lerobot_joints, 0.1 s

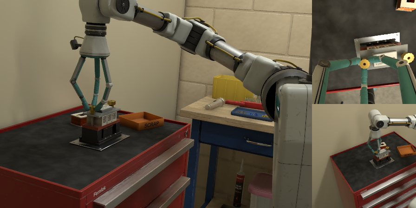R joints 115 42 -88 104 108 -101 -156, 576 -170 118, 0 0 -100, -76 -65 0, 19, tips 0 -15 199, 16 8 199, -13 8 199. Torso joints 296. Base. Camera 154 866 392, 22 -95 -22, -97 -24 7
{"j1.pos": 114.7, "j2.pos": 42.0, "j3.pos": -87.6, "j4.pos": 103.8, "j5.pos": 108.3, "j6.pos": -101.4, "j7.pos": -156.4, "grip.pos": 11, "thumb_x.pos": 0.0, "thumb_y.pos": -14.8, "thumb_z.pos": 198.8, "index_x.pos": 15.7, "index_y.pos": 7.5, "index_z.pos": 198.9, "middle_x.pos": -12.9, "middle_y.pos": 8.1, "middle_z.pos": 198.8, "t1.pos": 295.6, "forward.pos": 0.0, "left.pos": 0.0, "turn_left.pos": 0.0}

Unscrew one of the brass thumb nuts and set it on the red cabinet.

{"j1.pos": 115.9, "j2.pos": 41.9, "j3.pos": -89.0, "j4.pos": 103.6, "j5.pos": 109.0, "j6.pos": -100.7, "j7.pos": -142.8, "grip.pos": 12, "thumb_x.pos": 0.0, "thumb_y.pos": -15.5, "thumb_z.pos": 198.7, "index_x.pos": 16.7, "index_y.pos": 8.5, "index_z.pos": 198.9, "middle_x.pos": -13.9, "middle_y.pos": 9.1, "middle_z.pos": 198.9, "t1.pos": 294.8, "forward.pos": -0.1, "left.pos": -0.1, "turn_left.pos": 0.0}
